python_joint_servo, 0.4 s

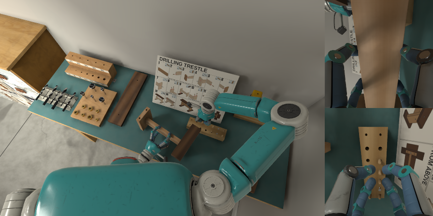R joints 75 74 -98 113 -95 60 -55, 396 -336 104, 0 1 -100, 34 -94 -1, 20, tips 0 -17 123, 17 0 123, 0 17 123, -16 0 123. L joints -5 -3 -56 91 -97 -14 136, 340 -128 89, 77 -64 1, -44 -54 -71, 78, tips 0 48 122, 44 0 123, 0 -43 122, -49 0 122. Torso joints 570. Base. Camera 28 -166 1025, 44 4 -90, -4 -100 -7
right.servo_j([1.318, 1.286, -1.707, 1.968, -1.658, 1.044, -0.960])
right.gripper.move(0.020)
right.move_thumb(0.000, -0.017, 0.123)
right.move_index(0.017, 0.000, 0.123)
right.move_middle(0.000, 0.017, 0.123)
right.move_ring(-0.016, 0.000, 0.123)
left.servo_j([-0.093, -0.051, -0.971, 1.581, -1.701, -0.247, 2.371])
left.gripper.move(0.078)
left.move_thumb(0.000, 0.048, 0.122)
left.move_index(0.044, 0.000, 0.123)
left.move_middle(0.000, -0.043, 0.122)
left.move_ring(-0.049, 0.000, 0.122)
torso.move(0.570)
base.move(0.000, 0.000, 0.000)

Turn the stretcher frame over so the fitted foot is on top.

right.servo_j([1.316, 1.286, -1.708, 1.968, -1.660, 1.043, -0.959])
right.move_middle(0.000, 0.016, 0.123)
right.move_ring(-0.016, 0.000, 0.122)
left.servo_j([-0.055, -0.028, -1.002, 1.553, -1.741, -0.296, 2.462])
left.gripper.move(0.063)
left.move_thumb(0.000, 0.003, 0.105)
left.move_index(-0.016, -0.003, 0.086)
left.move_middle(0.004, 0.014, 0.084)
left.move_ring(0.010, -0.004, 0.091)
base.move(0.000, 0.000, -0.001)
